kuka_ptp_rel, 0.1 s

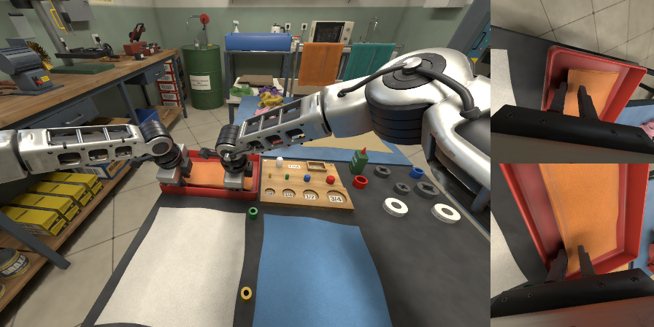R joints 102 -2 -126 74 -89 56 -6, 534 22 27, 34 -3 -94, 94 -9 34, 22. L joints 88 41 -103 91 72 -62 -39, 552 192 26, 34 -3 -94, 93 -9 35, 22. Torso joints 373. Base. Head 0 39. Camera 126 0 438, 78 0 -63, 0 -100 0

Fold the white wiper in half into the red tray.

R: PTP_REL {A1 0.49, A2 0.25, A3 0.70, A4 0.01, A5 0.98, A6 0.87, A7 -0.87}
L: PTP_REL {A1 0.57, A2 0.23, A3 0.30, A4 0.48, A5 0.42, A6 -0.69, A7 -0.04}
